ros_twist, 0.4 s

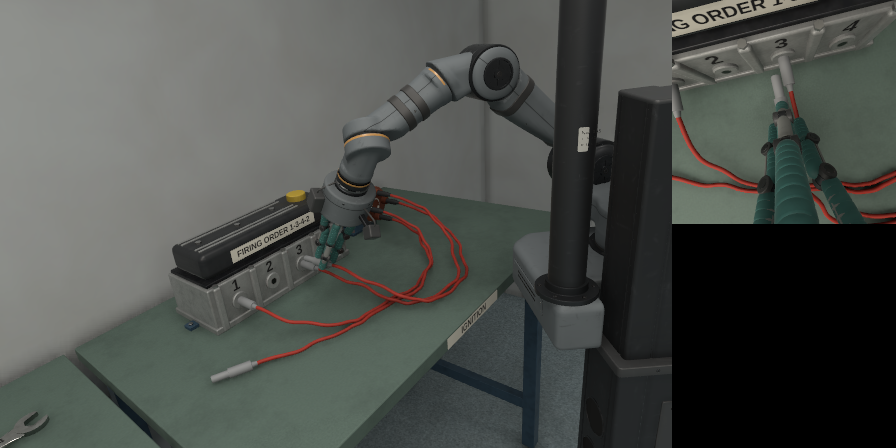R 197 559 94, 31 38 -87, 95 -22 24, 21. Base. Camera -711 444 544, 92 8 -38, 4 -99 -13

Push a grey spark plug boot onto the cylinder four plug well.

twist: {linear: {x: 0.116, y: -0.082, z: -0.008}, angular: {x: 0.00, y: 0.00, z: 0.00}}
gripper: {position: 0.000}
cmd_vel: {linear: {x: 0.000, y: 0.000}, angular: {z: 0.000}}
